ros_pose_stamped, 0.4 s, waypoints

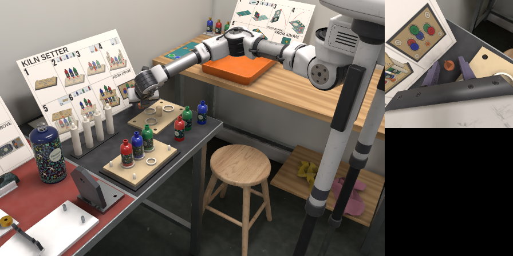R 864 229 825, 58 -33 -75, -49 -87 0, 46. Camera -136 999 1564, 56 -60 -57, -72 -69 3
pose: {position: {x: 0.8637, y: 0.2289, z: 0.8250}, orientation: {x: 0.904, y: -0.235, z: 0.345, w: 0.091}}
gripper: {position: 0.0460}

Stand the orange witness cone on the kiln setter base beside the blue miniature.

pose: {position: {x: 0.8637, y: 0.2288, z: 0.8251}, orientation: {x: 0.904, y: -0.235, z: 0.345, w: 0.091}}
gripper: {position: 0.0000}
